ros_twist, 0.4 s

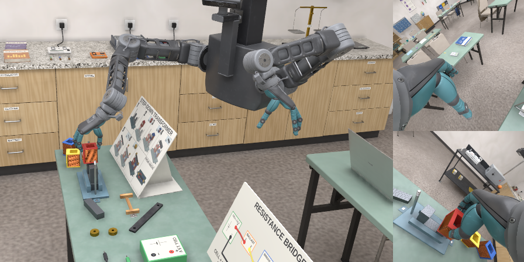R 669 -189 159, -3 -7 -100, 93 -36 0, 51, tips 16 10 124, 21 76 125, 4 75 125, -12 75 122. L 407 497 433, 14 1 -99, 65 -76 8, 96, tips 15 12 123, 21 -106 124, 4 -106 125, -13 -107 122. Base. Camera 1577 1242 1024, -66 -62 -42, -71 70 8

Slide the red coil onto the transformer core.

right_twist: {linear: {x: -0.001, y: 0.000, z: -0.092}, angular: {x: 0.00, y: 0.00, z: 0.00}}
right_gripper: {position: 0.036}
right_thumb: {thumb_x: 0.000, thumb_y: 0.000, thumb_z: 0.000}
right_index: {index_x: 0.000, index_y: 0.000, index_z: 0.000}
right_middle: {middle_x: 0.000, middle_y: 0.000, middle_z: 0.000}
right_ring: {ring_x: 0.000, ring_y: 0.000, ring_z: 0.000}
left_twist: {linear: {x: 0.000, y: 0.000, z: 0.000}, angular: {x: 0.00, y: 0.00, z: 0.00}}
left_gripper: {position: 0.096}
left_thumb: {thumb_x: 0.000, thumb_y: 0.000, thumb_z: 0.000}
left_index: {index_x: 0.000, index_y: 0.000, index_z: 0.000}
left_middle: {middle_x: 0.000, middle_y: 0.000, middle_z: 0.000}
left_ring: {ring_x: 0.000, ring_y: 0.000, ring_z: 0.000}
cmd_vel: {linear: {x: 0.000, y: 0.000}, angular: {z: 0.000}}
